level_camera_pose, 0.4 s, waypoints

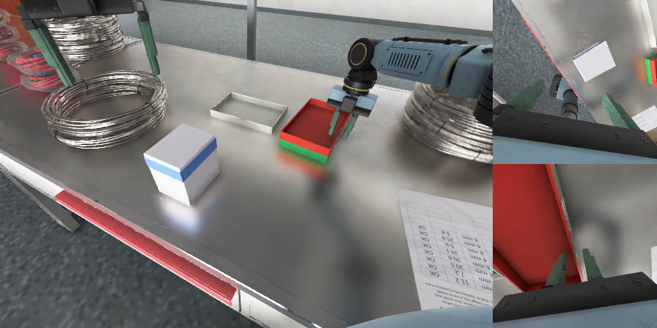R 267 397 530, -10 98 -15, 84 1 -55, 30. L -200 138 339, 0 100 0, 95 0 31, 110. Camera 456, 0 70 71, 100 0 0
R567599383490598485584501445030 L450535335500600500595500531110

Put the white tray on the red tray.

R561589385496599491592501462030
